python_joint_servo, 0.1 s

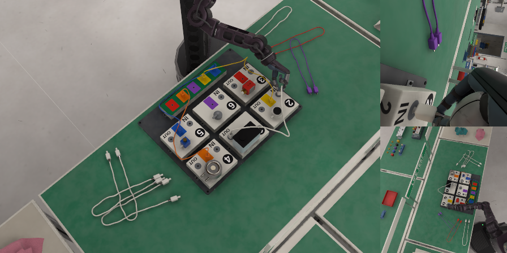R joints -32 39 34 101 12 -37 -24, 315 -591 77, 6 -79 -61, 100 9 -2, 0, tips 10 32 104, 13 49 106, 5 37 54, -8 35 49, -18 34 44. Torso joints 734. Base. Camera 142 -1471 1486, -11 43 -90, 99 13 -5
arm.servo_j([-0.561, 0.679, 0.601, 1.768, 0.216, -0.645, -0.425])
arm.gripper.move(0.000)
arm.move_thumb(0.010, 0.032, 0.104)
arm.move_index(0.013, 0.049, 0.106)
arm.move_middle(0.005, 0.037, 0.054)
arm.move_ring(-0.008, 0.035, 0.049)
arm.move_little(-0.018, 0.034, 0.044)
torso.move(0.734)
base.move(0.000, 0.000, 0.000)

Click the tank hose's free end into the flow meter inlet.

arm.servo_j([-0.568, 0.680, 0.597, 1.753, 0.225, -0.640, -0.426])
arm.move_thumb(0.013, 0.039, 0.102)
arm.move_index(0.015, 0.039, 0.103)
arm.move_middle(0.005, 0.037, 0.057)
arm.move_ring(-0.008, 0.034, 0.051)
arm.move_little(-0.018, 0.034, 0.046)
